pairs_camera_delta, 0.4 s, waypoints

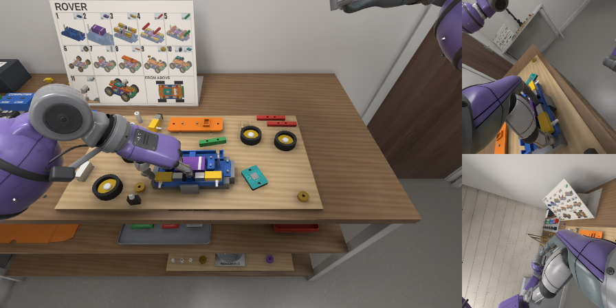R 153 -239 278, -67 43 -61, -73 -22 64, 52, tips 15 1 124, 15 92 125, 7 44 75, -10 41 66. L -133 44 466, 0 48 88, -100 2 -1, 46, tips 15 -5 125, 15 -86 125, 6 -44 63, -10 -43 56. Base. Head 0 50. Camera 1254, 0 -64 -77

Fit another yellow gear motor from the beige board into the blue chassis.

R: position x=+0 y=+0 z=+0 grip=-1 thumb thumb_x=+0 thumb_y=+0 thumb_z=+0 index index_x=+0 index_y=-1 index_z=+0 middle middle_x=+0 middle_y=+0 middle_z=+0 ring ring_x=+0 ring_y=+0 ring_z=+0 | L: position x=-18 y=-33 z=-9 rotation rx=-0.9 ry=-3.9 rz=-6.3 grip=+2 thumb thumb_x=+0 thumb_y=+1 thumb_z=+0 index index_x=+0 index_y=-3 index_z=+0 middle middle_x=+0 middle_y=+1 middle_z=+10 ring ring_x=+0 ring_y=+3 ring_z=+9 | base forward=+0 left=+0 turn_left=+0.0
